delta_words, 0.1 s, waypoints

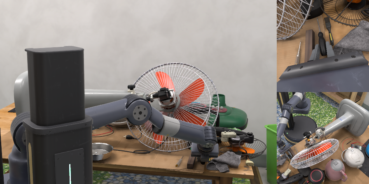R 288 667 1619, 6 71 70, 100 0 -9, 23. Camera 683, 0 22 98, 100 -1 0

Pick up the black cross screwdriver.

R right 0 tipaway 0 close 23
